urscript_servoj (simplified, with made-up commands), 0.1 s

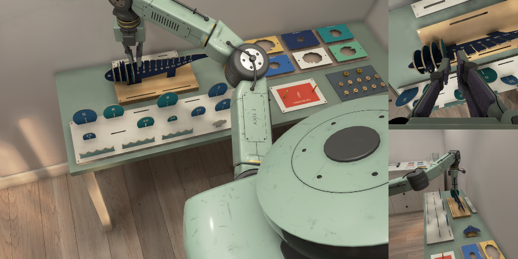R joints 24 106 -84 72 101 -103 -114, 810 126 135, 0 -6 -100, -29 -96 6, 12. Torso joints 555. Base. Camera 48 266 971, 47 -24 -85, -31 -94 9
servoj([0.4118, 1.8430, -1.4691, 1.2482, 1.7596, -1.7983, -1.9855])
rq_move(230)
set_torso([0.555])
set_base([0.000, 0.000, 0.0000])

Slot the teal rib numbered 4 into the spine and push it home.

servoj([0.4109, 1.8318, -1.4740, 1.2501, 1.7518, -1.7911, -1.9868])
rq_move(229)
set_base([0.000, 0.000, 0.0001])
